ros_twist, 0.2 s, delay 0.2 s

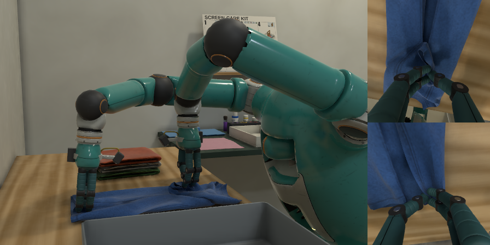R 654 -12 29, 11 6 -99, 4 100 6, 0, tips 0 -9 146, 12 5 147, -12 4 148. L 375 -79 44, 1 3 -100, 14 -99 -3, 0, tips 0 8 146, 12 -4 148, -12 -4 147. Base. Camera 711 933 357, -30 -94 -14, -95 30 0

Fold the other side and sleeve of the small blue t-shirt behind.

right_twist: {linear: {x: 0.003, y: -0.004, z: -0.003}, angular: {x: -0.03, y: 0.04, z: 0.00}}
right_gripper: {position: 0.000}
right_thumb: {thumb_x: 0.000, thumb_y: -0.026, thumb_z: 0.006}
right_index: {index_x: 0.000, index_y: 0.027, index_z: 0.001}
right_middle: {middle_x: 0.000, middle_y: 0.031, middle_z: 0.006}
left_twist: {linear: {x: -0.003, y: -0.006, z: -0.008}, angular: {x: 0.02, y: 0.00, z: -0.01}}
left_gripper: {position: 0.000}
left_thumb: {thumb_x: 0.000, thumb_y: 0.033, thumb_z: 0.014}
left_index: {index_x: 0.000, index_y: -0.037, index_z: 0.011}
left_middle: {middle_x: 0.000, middle_y: -0.038, middle_z: 0.013}
cmd_vel: {linear: {x: 0.000, y: 0.000}, angular: {z: 0.00}}
